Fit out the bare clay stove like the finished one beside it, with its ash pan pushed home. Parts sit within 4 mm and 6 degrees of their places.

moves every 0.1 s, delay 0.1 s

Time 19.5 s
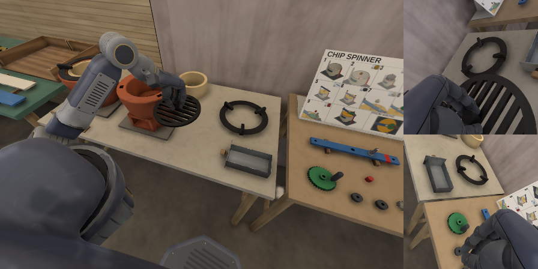C550 R623579273503600494463507592000t515542624i521552626m504550625r488551622l472553609e626572193 L480590364500600499420500440009t515466625i522440626m504444626r488450622l472447609e408582311

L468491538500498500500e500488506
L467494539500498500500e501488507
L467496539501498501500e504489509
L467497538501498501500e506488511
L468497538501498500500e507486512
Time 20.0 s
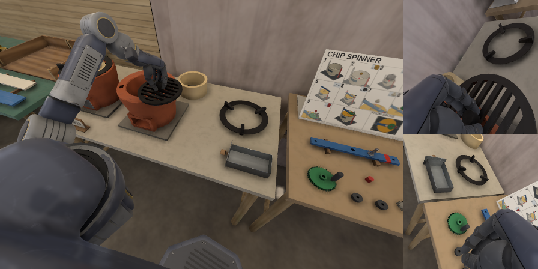C550 R623579273503600494463507592000t515542624i521552626m504550625r488551622l472553609e626572193 L462587386500600499422500437009t515466625i522440626m504444626r488450622l472447609e409576314

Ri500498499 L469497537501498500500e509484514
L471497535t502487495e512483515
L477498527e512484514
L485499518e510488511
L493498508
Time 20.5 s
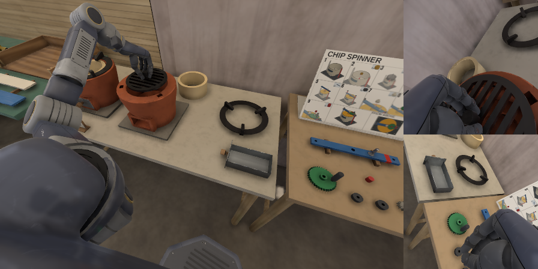C550 R623579273503600493463507592000t515542624i521552625m504550625r488551622l472553609e626572193 L445588406501600499424500435009t515466624i522440626m504444626r488450622l472447609e414568322

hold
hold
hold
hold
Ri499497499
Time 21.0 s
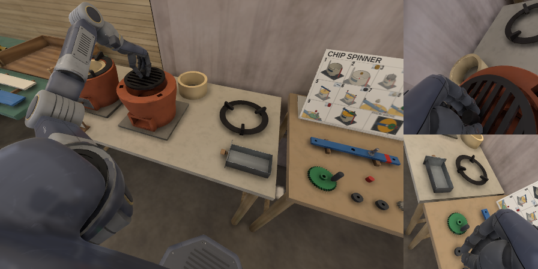C550 R623578273503600493463507592000t515542624i521552625m504550625r488551622l472553609e626572193 L443588408500600500424500435009t515466624i522440626m504444626r488450622l472447609e415566323

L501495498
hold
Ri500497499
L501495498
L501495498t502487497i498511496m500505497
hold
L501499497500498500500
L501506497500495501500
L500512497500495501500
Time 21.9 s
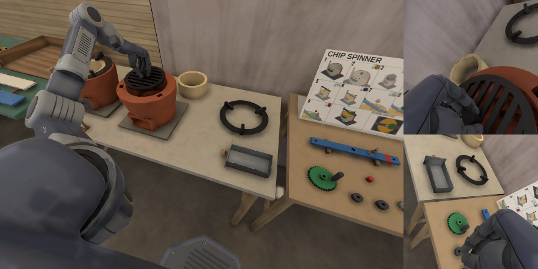C550 R623578273503600493463507592000t515542624i521552625m504550625r488551622l472553609e626572193 L444589408500600500425500434009t516467625i521440626m504445625r488450622l472447609e415567323

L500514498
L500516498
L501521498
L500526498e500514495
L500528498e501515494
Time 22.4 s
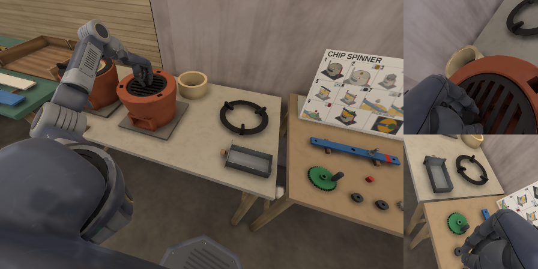C550 R623578273503600493463507592000t515542624i521552625m504550625r488551622l472553609e626572193 L443600408499600499428499431009t516467625i521440626m504445625r488450622l472447609e414574321

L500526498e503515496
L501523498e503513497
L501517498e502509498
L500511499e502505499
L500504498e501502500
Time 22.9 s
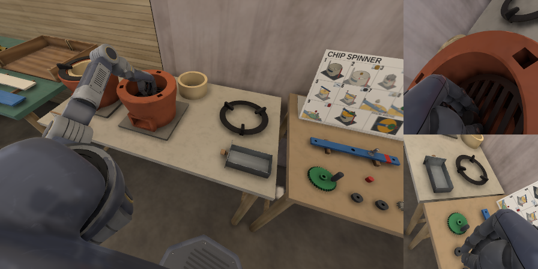C550 R623579273503600493463507592000t515542624i521552625m504550625r488551622l472553609e626572193 L444616408499600499428499431009t516467625i521440626m504445625r488450622l472447609e415583318

L501499498e501500501
Lt500486496i500510497e501499501
hold
hold
L500498499t500493498i499506498m500502499
Lt500501500i499500500m500501500
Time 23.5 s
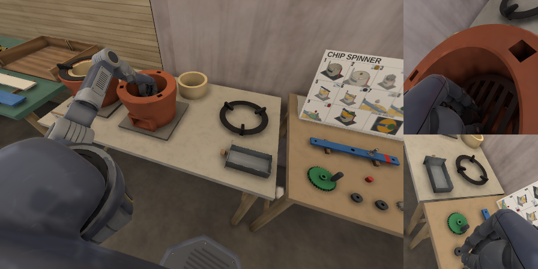C550 R623579273503600494463507592000t515542624i521552625m504550625r488551622l472553609e626573193 L443618408499600499428499431009t516466625i521440626m504444626r488450622l472447609e415584318

L500497499t500502500i499499500m500499500r500498500l500498500
Lt500503500i500498500m500497500r500497500l500497500
L500497498t500503499i500497499m500496499r500495500l500495500
L500497498t500506499i500493499m500490499r500489500l500490500
L500497498t500512499i500486498m501486499r500479500l499482500
L500496499t500509500i500489499m501486499r500483500l500484500
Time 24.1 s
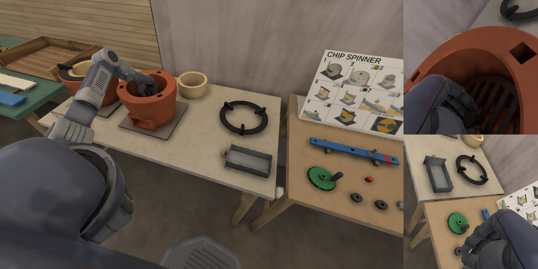C550 R623579273503600494463507592000t515542624i521552625m504550625r488551622l472553609e626573193 L443617408499600500428499431020t516472624i521435626m504438626r488444622l472441609e415583318

L500495499i500495500m500493500
L500494499t499501500r500497500l501495500
Li500502500l501498500
Lm500501500
Lt500499500i500501500
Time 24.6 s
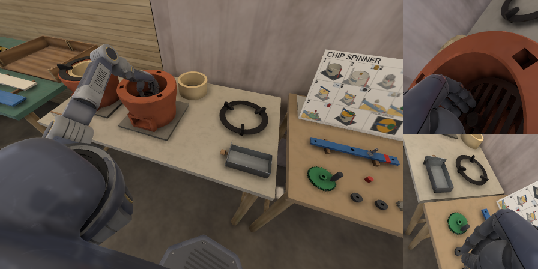C550 R623579273503600494463507592000t515542624i521552625m504550625r488551622l472553609e626573193 L443615408499600500428499431040t515480624i521426625m504426625r488427622l472424609e415582319

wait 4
L499500499
hold
hold
hold
R494509505500502500500t500498501i500502501m500505502r499504501l499504501 L500493499
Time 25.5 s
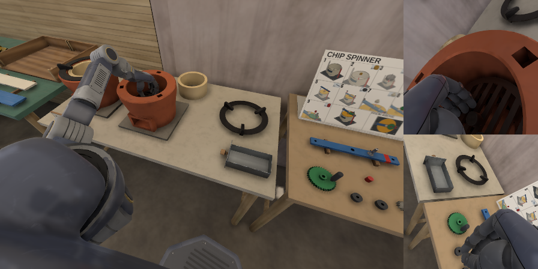C550 R623579273503600494463507592000t515542624i521552625m504550625r488551622l472553609e626573193 L443616408499600499428499431038t515480624i521427625m504426625r488427622l473424609e415582319

R488519512499505500500t500477504i501523504m499523505r498522505l496519503 L500488499
R485525516498510500500t500455501i502541502m499542503r499545502l498540498 L500483499
R484527518498515499500t500451497i499542498m500548498r499546499l500538495 L500479500
R484528518498518499500i499531495m501533496r502531496l502525493 L500477499
R484527517498518500500m501517497r502515496l503511495e500507507 L500477499
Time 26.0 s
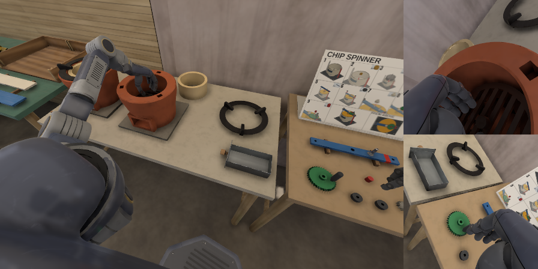C550 R617591281502599490480510598083t515497625i522593628m503596628r486598624l470593608e625577196 L443608408499600499428499431038t515480624i521427625m504426625r488427622l473424609e415579320

R484527517499517500500i500509497m501506498l502508496e501505508 L500478499
R484527518499517499500m500502499e502506513 L500478499e499485504
R484527518498518500500l500506497 L500477499
R484527518498518501500 L499477499
R484528517498518500500 L500478499
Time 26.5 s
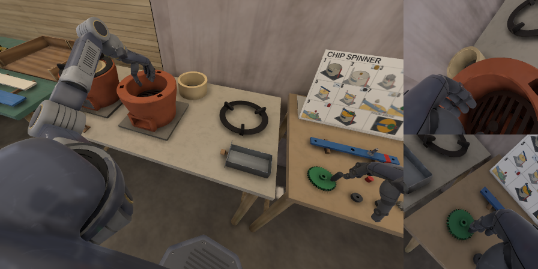C550 R608606291498599486514515598096t515488623i521602625m504606625r488607621l472604603e626581202 L443595408499600500428499431038t515480624i521427625m504427625r488427622l473424609e414572322

R484528517498518500500 L501478499
R485527518498517501500 L501478498
R485527518498515501500 L500479498
R486524515499511500500e497508523 L500483499
R490518511500506500500e497505516 L500488499
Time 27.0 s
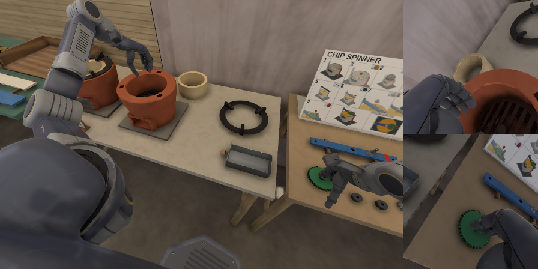C550 R599622301492598483543519588096t515488623i521602626m504606625r488607621l472604602e625587217 L443584408499600500428499431038t515480624i521427625m504427625r488427622l473424609e415565323

R495510505 L500493498
hold
hold
hold
R500499499 L500500499
hold
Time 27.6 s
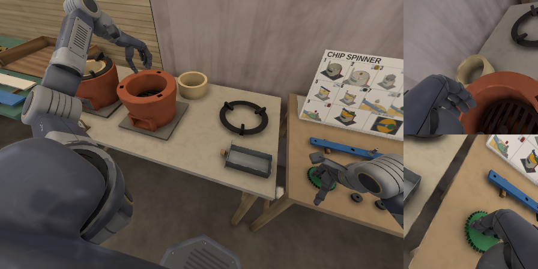C550 R596626304491598483546519587096t515488623i521602626m504606625r488607621l472604602e624589221 L443582408499600499428499431038t515480624i521427625m504426625r488427622l473424609e415563324

R501499499
hold
hold
hold
B500501501
B501508504
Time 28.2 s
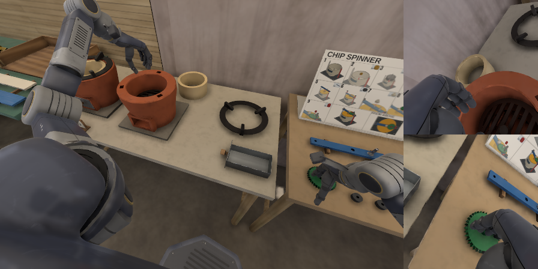C550 R597626304491598483546519587096t515488623i521602626m504606625r488607621l472604602e624589220 L443582408499600499428499431038t515480624i521427625m504426625r488427622l473424609e415564324

R500499499 B502520509
B502533515
B503544520
B503552523
B503556525
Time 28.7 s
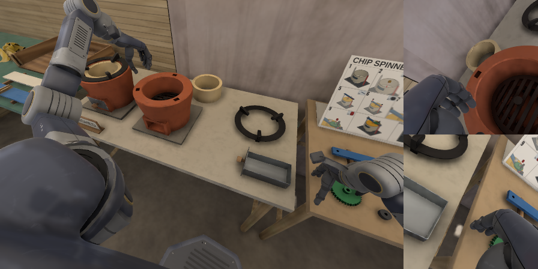C550 R596626304491598483546519587096t515488623i521602625m504606625r488607621l472604602e626589218 L443582408499600500428499431038t515480624i521427625m504427625r488427622l473424609e418564323

B503556526
B503553525
B503547522
B503539517
B502528512
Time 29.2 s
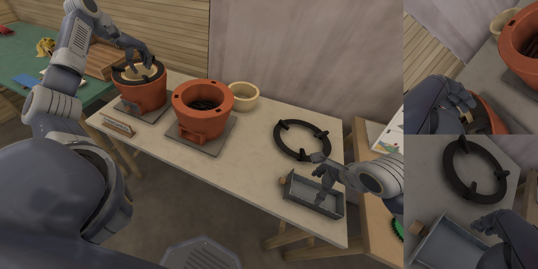C551 R597625303492598483546519587096t515488623i521602625m504606625r488607621l472604602e627589218 L444582408500600499428499431038t515480624i521427625m504427625r488427622l473424609e419563323

B501514507
hold
hold
hold
hold
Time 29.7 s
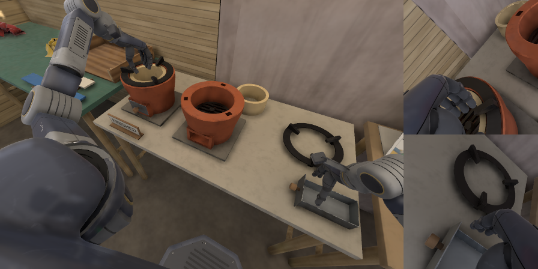C550 R597626303491598483546519587096t515488623i521602625m504606625r488607621l472604602e624589220 L444581408499600500428499431038t515480624i521427625m504427625r488427622l473424609e414564324

hold
hold
hold
hold
hold
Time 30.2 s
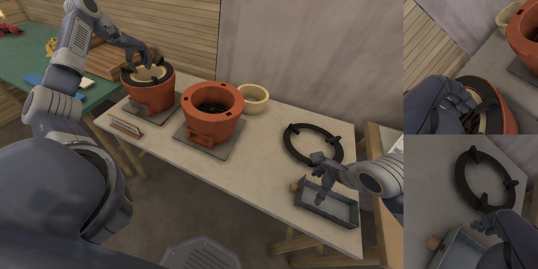C550 R597626304491598483546519587096t515488623i521602625m504606625r488607621l472604602e624589220 L443582408499600499428499431038t515480624i521427625m504427625r488427622l473424609e415564324

hold
hold
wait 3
R500510499
R500521499
R500527499
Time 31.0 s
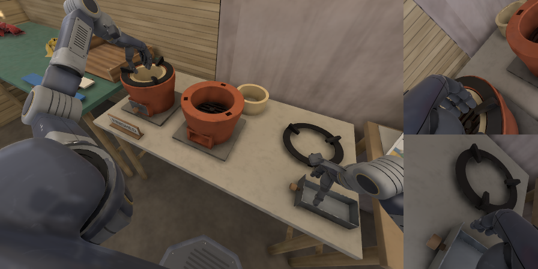C550 R597629304491598483546519587096t515488623i521602625m504606625r488607621l472604602e624590220 L443582408499600499428499431038t515480624i521427625m504427625r488427622l473424609e415564324

R500528499
R500523499e495508496
R500516499e498504497
R500509498i500504499
hold
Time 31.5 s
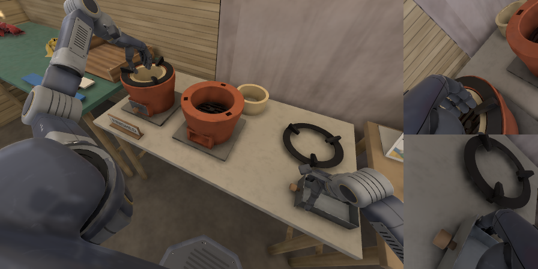C550 R597641304491598483546519587096t515488623i521603625m504606625r488607621l472604602e621595217 L443582408499600499428499431038t515480624i521427625m504427625r488427622l473424609e415563324

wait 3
Ri500499500
Rt500506502i500494502m500497500r500497500l500498501
Rt500511502i500491501m500495500r500495500l500497502
Ri500492501m500495500r500495500
Rt500502501i500495500m500495500r500495500
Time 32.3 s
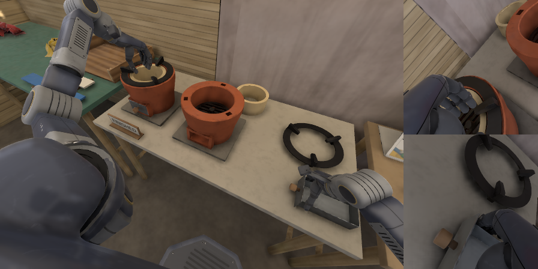C550 R596641303491598483546519587095t515492624i521601626m504604625r488604622l472602603e621595217 L443582408499600499428499431038t515480624i521427625m504427625r488427622l473424609e415563324

R501500500i500501500m500495500r500495500l500497502
Rm500495500r500495500
Rt500504501i500496501m500499500r500494500l500496502
Rt501523504i500486502m500495501r500497501l500495502
Rt501541501i499478501m500490500r500495501
